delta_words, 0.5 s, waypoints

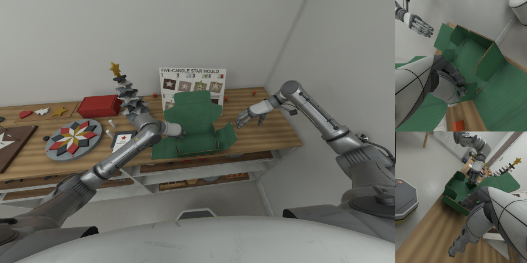R 280 550 449, -8 100 -1, -99 -9 -11, 104, tips 9 -10 133, 25 113 135, 7 112 136, -12 113 131. L -119 627 433, -3 91 41, -100 -1 -5, 0, tips 18 -46 132, 24 -60 135, 6 -58 134, -11 -56 131. Base. Head -4 53. Camera 692, 0 80 59, 100 0 0

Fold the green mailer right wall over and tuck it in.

R right 0t501501500i500500500m500500500r500501500 L right 4 down 13 near 14 tipaway 15 ccw 1 tipleft 1t501473486i497521490m500507496r500505498 B500500500 E501500
